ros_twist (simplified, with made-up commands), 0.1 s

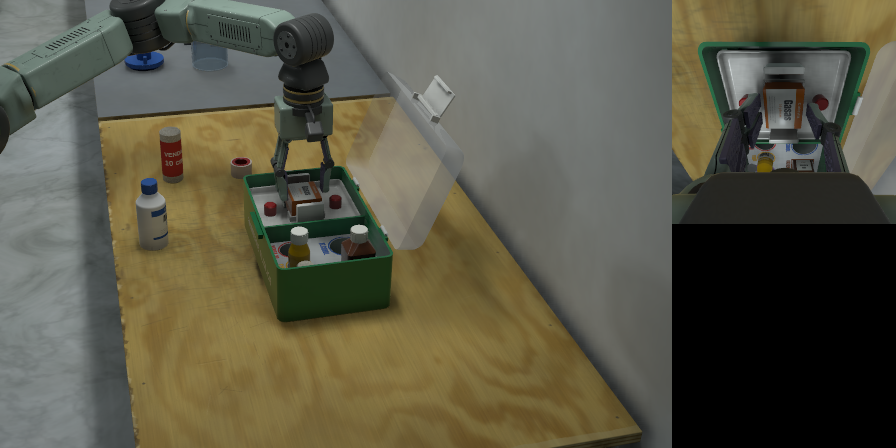R 697 -242 110, 0 0 -100, 96 -27 0, 58. Base. Camera 15 -1486 883, 44 74 -51, 86 -50 2

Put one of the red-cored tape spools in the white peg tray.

twist: {linear: {x: 0.041, y: 0.097, z: 0.137}, angular: {x: -0.01, y: 0.00, z: -0.46}}
gripper: {position: 0.062}
cmd_vel: {linear: {x: 0.000, y: 0.000}, angular: {z: 0.00}}
